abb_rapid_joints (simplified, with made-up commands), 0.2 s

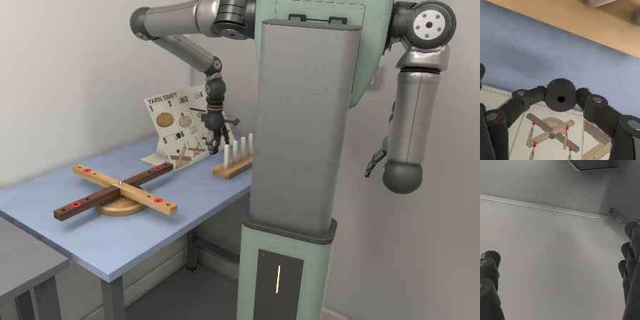R joints -15 2 -2 123 6 -108 -93, 366 -237 905, 1 0 -100, 0 100 0, 126, tips 0 -75 145, 23 74 147, 0 74 147, -23 74 147. L joints 62 78 -98 115 -59 -20 122, 345 405 893, 1 0 -100, -100 -1 -1, 28, tips 0 25 144, 23 -82 143, 0 -21 146, -23 -89 140. Torso joints 884. Base. Camera -1019 -167 1477, 87 30 -39, 34 -94 5
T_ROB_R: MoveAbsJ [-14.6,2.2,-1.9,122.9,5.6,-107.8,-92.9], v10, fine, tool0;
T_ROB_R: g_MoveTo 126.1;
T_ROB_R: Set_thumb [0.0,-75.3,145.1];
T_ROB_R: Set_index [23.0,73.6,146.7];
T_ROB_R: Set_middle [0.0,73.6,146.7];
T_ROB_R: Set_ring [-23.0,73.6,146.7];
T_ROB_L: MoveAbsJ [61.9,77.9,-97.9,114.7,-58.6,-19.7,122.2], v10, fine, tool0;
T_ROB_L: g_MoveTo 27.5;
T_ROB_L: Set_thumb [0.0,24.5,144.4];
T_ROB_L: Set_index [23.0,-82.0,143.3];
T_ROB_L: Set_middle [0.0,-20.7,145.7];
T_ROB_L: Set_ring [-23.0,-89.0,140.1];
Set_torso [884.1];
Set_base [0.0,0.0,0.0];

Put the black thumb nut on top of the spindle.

T_ROB_L: MoveAbsJ [64.5,80.3,-95.4,118.5,-63.9,-18.1,123.4], v200, fine, tool0;
T_ROB_L: g_MoveTo 13.0;
T_ROB_L: Set_thumb [0.0,9.9,139.6];
T_ROB_L: Set_index [23.0,-78.0,145.3];
T_ROB_L: Set_middle [0.0,0.2,137.7];
T_ROB_L: Set_ring [-23.0,-89.3,140.0];
Set_base [0.1,-0.2,0.0];
